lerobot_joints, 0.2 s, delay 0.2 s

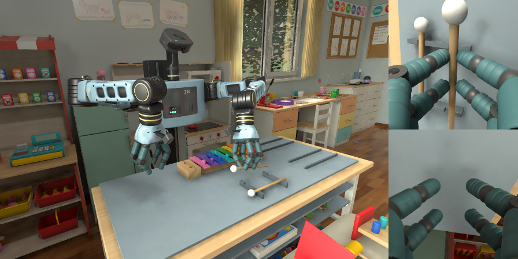R joints 111 51 -106 85 -75 99 -71, 500 -298 126, -13 -3 -99, 24 -97 0, 25, tips 19 -20 131, 19 21 131, -19 21 131, -19 -20 131. L joints 98 17 -99 76 -91 67 -116, 589 -2 78, 30 -20 -93, -95 -8 -29, 5, tips 19 11 130, 19 -11 131, -19 -11 131, -19 10 131. Torso joints 541. Base. Camera 1058 -470 390, -83 48 -27, 51 86 -4
{"right_j1.pos": 110.7, "right_j2.pos": 50.6, "right_j3.pos": -105.7, "right_j4.pos": 84.7, "right_j5.pos": -74.6, "right_j6.pos": 99.0, "right_j7.pos": -71.3, "right_grip.pos": 22, "right_thumb_x.pos": 18.9, "right_thumb_y.pos": -20.2, "right_thumb_z.pos": 131.5, "right_index_x.pos": 18.6, "right_index_y.pos": 20.6, "right_index_z.pos": 131.4, "right_middle_x.pos": -18.6, "right_middle_y.pos": 20.5, "right_middle_z.pos": 131.1, "right_ring_x.pos": -18.6, "right_ring_y.pos": -19.9, "right_ring_z.pos": 131.3, "left_j1.pos": 98.4, "left_j2.pos": 16.5, "left_j3.pos": -98.9, "left_j4.pos": 76.3, "left_j5.pos": -90.5, "left_j6.pos": 66.7, "left_j7.pos": -115.7, "left_grip.pos": 5, "left_thumb_x.pos": 18.6, "left_thumb_y.pos": 10.7, "left_thumb_z.pos": 130.5, "left_index_x.pos": 18.6, "left_index_y.pos": -10.7, "left_index_z.pos": 131.1, "left_middle_x.pos": -18.6, "left_middle_y.pos": -11.3, "left_middle_z.pos": 131.0, "left_ring_x.pos": -18.6, "left_ring_y.pos": 10.1, "left_ring_z.pos": 130.8, "t1.pos": 540.8, "forward.pos": 0.0, "left.pos": 0.0, "turn_left.pos": 0.0}

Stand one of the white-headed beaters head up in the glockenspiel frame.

{"right_j1.pos": 110.7, "right_j2.pos": 50.6, "right_j3.pos": -105.7, "right_j4.pos": 84.6, "right_j5.pos": -74.6, "right_j6.pos": 99.0, "right_j7.pos": -71.4, "right_grip.pos": 22, "right_thumb_x.pos": 19.0, "right_thumb_y.pos": -20.2, "right_thumb_z.pos": 131.5, "right_index_x.pos": 18.6, "right_index_y.pos": 20.0, "right_index_z.pos": 131.0, "right_middle_x.pos": -18.6, "right_middle_y.pos": 20.6, "right_middle_z.pos": 131.1, "right_ring_x.pos": -18.6, "right_ring_y.pos": -19.5, "right_ring_z.pos": 130.9, "left_j1.pos": 92.9, "left_j2.pos": 35.0, "left_j3.pos": -90.8, "left_j4.pos": 106.9, "left_j5.pos": -98.7, "left_j6.pos": 40.3, "left_j7.pos": -92.9, "left_grip.pos": 0, "left_thumb_x.pos": 18.6, "left_thumb_y.pos": 8.4, "left_thumb_z.pos": 129.5, "left_index_x.pos": 18.6, "left_index_y.pos": -6.5, "left_index_z.pos": 128.9, "left_middle_x.pos": -18.6, "left_middle_y.pos": -7.5, "left_middle_z.pos": 129.4, "left_ring_x.pos": -18.6, "left_ring_y.pos": 5.5, "left_ring_z.pos": 128.9, "t1.pos": 540.8, "forward.pos": 0.0, "left.pos": 0.0, "turn_left.pos": 0.0}
